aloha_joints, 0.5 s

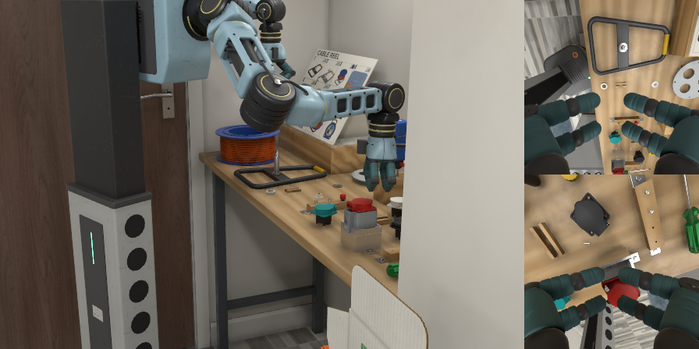R joints -35 47 32 107 -127 93 -53, 276 -516 120, -5 -1 -100, -71 -70 5, 12, tips 19 -14 109, 19 14 109, -19 14 109, -19 -14 109. L joints 93 14 -94 92 -88 87 50, 439 -15 290, 0 1 -100, 89 -46 0, 22, tips 19 19 109, 19 -19 109, -19 -19 109, -19 19 109. Torso joints 828. Base. Camera -914 -1341 575, 68 68 -28, 71 -71 -1
[1.620, 0.247, -1.642, 1.599, -1.529, 1.514, 0.874, 0.20, 0.019, 0.019, 0.109, 0.019, -0.019, 0.109, -0.019, -0.019, 0.109, -0.019, 0.019, 0.109, -0.609, 0.813, 0.562, 1.860, -2.220, 1.623, -0.918, 0.11, 0.019, -0.014, 0.109, 0.019, 0.014, 0.109, -0.019, 0.014, 0.109, -0.019, -0.014, 0.109, 0.828, 0.000, 0.000, 0.000]

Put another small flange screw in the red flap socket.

[1.622, 0.247, -1.641, 1.599, -1.528, 1.515, 0.874, 0.20, 0.019, 0.020, 0.109, 0.019, -0.019, 0.109, -0.019, -0.019, 0.109, -0.019, 0.019, 0.109, -0.504, 0.792, 0.608, 1.638, -2.243, 1.598, -0.747, 0.11, 0.019, -0.014, 0.109, 0.019, 0.015, 0.110, -0.019, 0.013, 0.109, -0.019, -0.013, 0.109, 0.827, 0.000, 0.000, 0.000]
